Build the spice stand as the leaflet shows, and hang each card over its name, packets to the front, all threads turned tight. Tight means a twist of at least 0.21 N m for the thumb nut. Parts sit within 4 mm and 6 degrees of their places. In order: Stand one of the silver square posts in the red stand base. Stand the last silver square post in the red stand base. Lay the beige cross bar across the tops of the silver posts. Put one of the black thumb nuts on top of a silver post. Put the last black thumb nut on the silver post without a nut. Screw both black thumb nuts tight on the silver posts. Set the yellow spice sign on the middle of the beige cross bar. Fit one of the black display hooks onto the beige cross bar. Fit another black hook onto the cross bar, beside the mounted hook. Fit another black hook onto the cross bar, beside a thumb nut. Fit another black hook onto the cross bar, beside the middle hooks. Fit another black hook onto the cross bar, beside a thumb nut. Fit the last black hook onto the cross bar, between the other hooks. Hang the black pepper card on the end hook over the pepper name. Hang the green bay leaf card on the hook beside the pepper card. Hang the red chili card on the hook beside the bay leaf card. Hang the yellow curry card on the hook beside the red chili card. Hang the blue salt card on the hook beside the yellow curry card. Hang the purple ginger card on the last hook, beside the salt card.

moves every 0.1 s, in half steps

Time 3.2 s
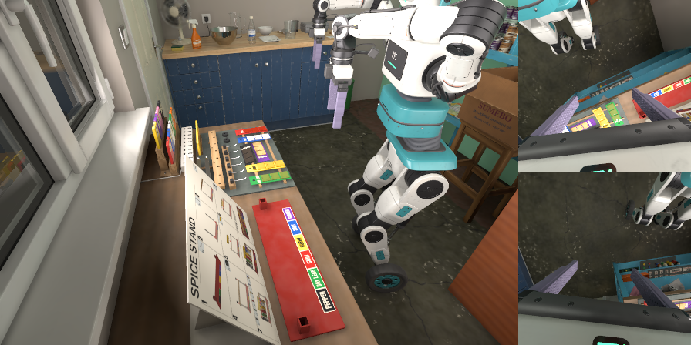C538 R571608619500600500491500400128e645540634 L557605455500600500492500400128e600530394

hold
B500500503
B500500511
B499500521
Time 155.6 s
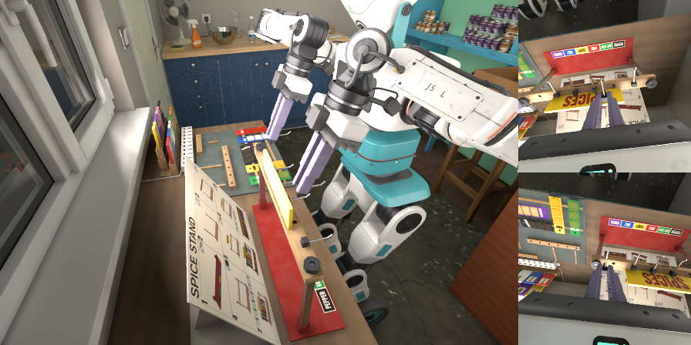C538 R504597408466594494520501402013e507541487 L516595350466594494520501402013e597557317

R487538444 L488556440
R479534478 L480542474
R482520497 L485520494
hold
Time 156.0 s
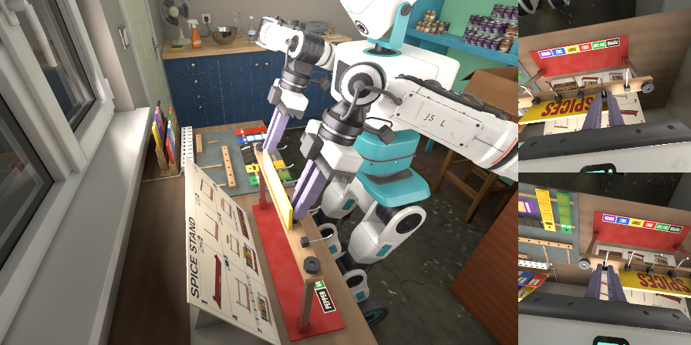C538 R501602403466594493521500402013e507545481 L513602345466594493521500402013e600562316

L500500500
hold
hold
R499502502 L501500502500498500500
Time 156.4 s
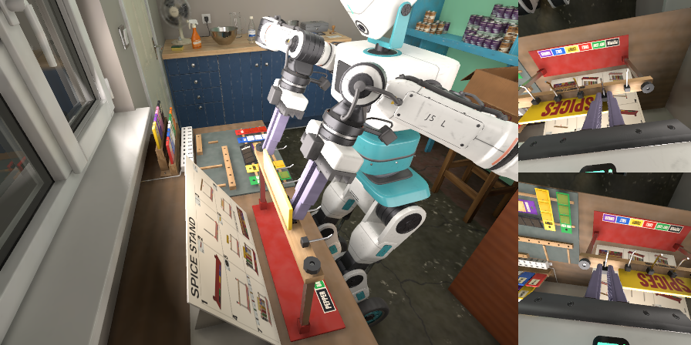C538 R501602403466594493521500402013e507545481 L513602344466594493521500402013e600562316

R499506502500502500500 L503502503
R500512500 L501504502
R501514498 L499506502e506494500
L500510500
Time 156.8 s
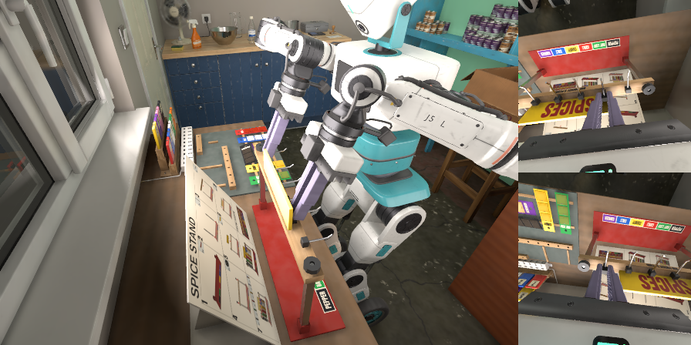C538 R501605403466594493520500402013e507546481 L513603345466594492522500402013e600562316

L500510500499500502500
hold
hold
hold
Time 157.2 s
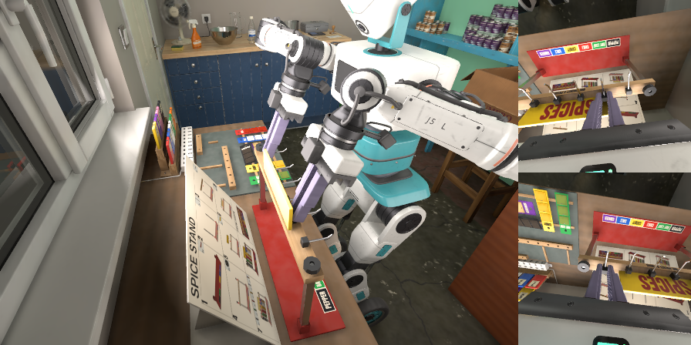C538 R501605403466594493520500402013e507546481 L513605345465593492522500402013e601562316

R500510500 L500510500
R500518500 L500518500
R500516500e500500500 L500516500
R500508500 L500508500
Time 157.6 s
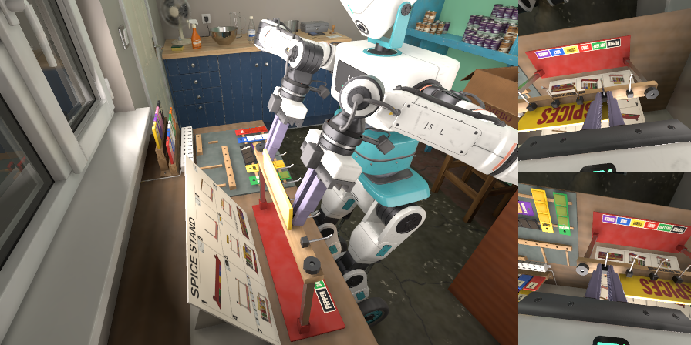C538 R501608403466594493520500402013e506547481 L513607345465593492522500402013e602563316

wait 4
R500502500
hold
hold
R500502500502500501511 L500502500500500500511
hold
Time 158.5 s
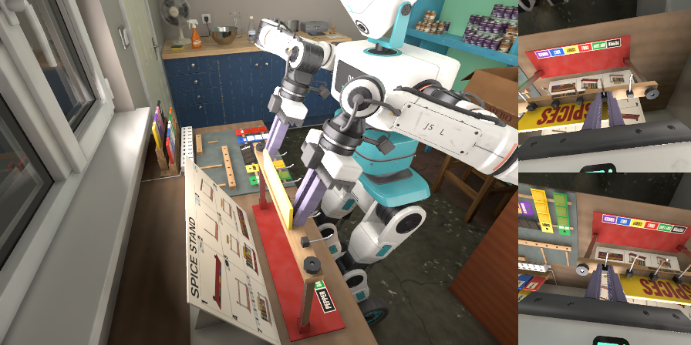C538 R501608403466594493520500402013e506546481 L513608345465593492522500402013e602563316

hold
hold
hold
hold
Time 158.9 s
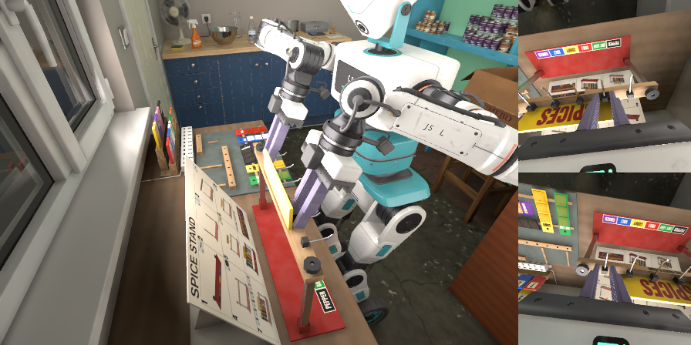C538 R501608403466594494520501402024e507546481 L513608345465593492522500402024e602563316

R499486502 L500486500
R496462507500498500500 L500462500
R487450532503488497525 L499442502
R476458572511474491500 L499432502
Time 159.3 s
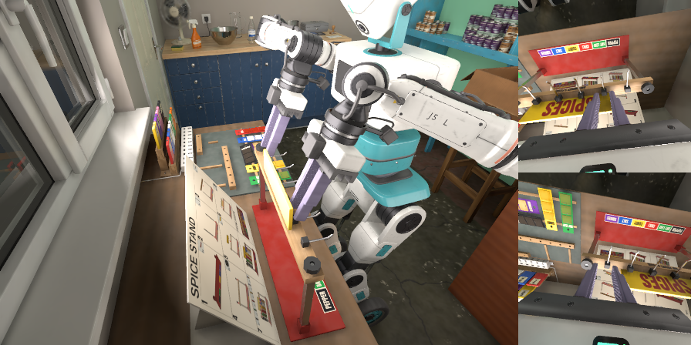C538 R500601406467594493524501403045e506544484 L514601345465593492522500402024e600561316

R469482602514464487500 L500434523509498498493
R472508615514460485500e471518610 L502442559524496496500
R477528620515458483500 L505458595536494498500
R479540619515456483500 L506474618540492497500e481480507
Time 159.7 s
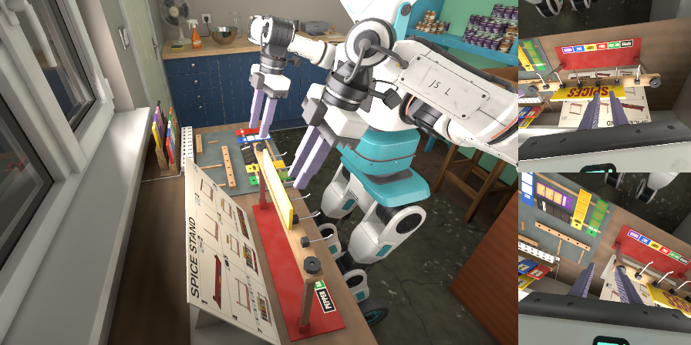C538 R494602430479598495551507414049e500548507 L514588357466594506524515404017e596556317

R480546617513456485500 L507490631541492493500e479482507
R481552613511456484500 L505498632540494492500e475484508
R481556611509456482500 L505502632537494494500
R482560609509454482500 L505506632535494493500
